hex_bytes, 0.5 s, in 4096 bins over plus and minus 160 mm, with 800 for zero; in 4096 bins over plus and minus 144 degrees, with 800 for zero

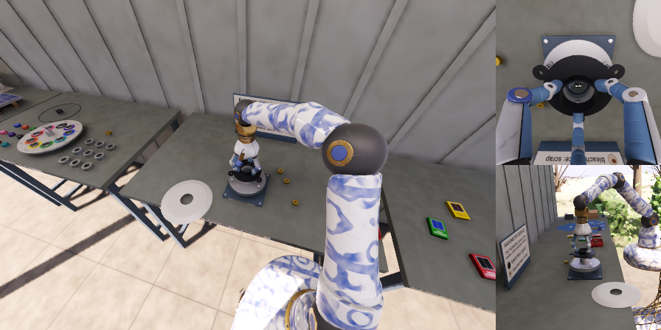R -3 539 472, 1 100 -1, -69 1 73, 55, tips 0 -36 146, 31 18 146, -31 17 146. Base. Head 17 48. Camera 671, 0 74 67, 100 0 0

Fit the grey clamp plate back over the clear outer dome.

8007F785F800800800B6F800800800800800800800800800800800800800800
